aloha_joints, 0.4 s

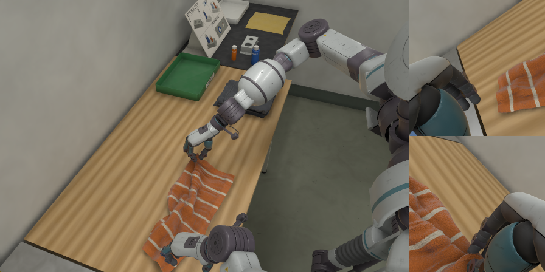R joints 90 64 -102 112 35 -36 54, 658 -255 73, 8 3 -100, 92 38 8, 5, tips 22 45 152, 30 70 154, 6 71 154. L joints 63 70 -61 135 39 -69 60, 547 242 187, 0 -1 -100, -99 14 0, 71, tips 22 -13 153, 30 -104 155, 6 -104 154. Torso joints 514. Base. Camera 398 674 1136, 17 -69 -70, -97 -24 0
[1.099, 1.222, -1.063, 2.360, 0.676, -1.202, 1.040, 0.59, 0.022, -0.013, 0.153, 0.030, -0.104, 0.155, 0.006, -0.104, 0.154, 1.573, 1.120, -1.776, 1.962, 0.614, -0.620, 0.938, 0.04, 0.022, 0.045, 0.152, 0.030, 0.070, 0.154, 0.006, 0.071, 0.154, 0.514, 0.000, 0.000, 0.000]

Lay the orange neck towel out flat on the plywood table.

[1.098, 1.222, -1.063, 2.360, 0.676, -1.202, 1.040, 0.59, 0.022, -0.012, 0.154, 0.030, -0.104, 0.155, 0.006, -0.104, 0.154, 1.566, 1.124, -1.790, 1.945, 0.628, -0.575, 0.893, 0.34, 0.022, 0.027, 0.153, 0.030, 0.088, 0.155, 0.006, 0.088, 0.154, 0.514, 0.000, 0.000, 0.000]
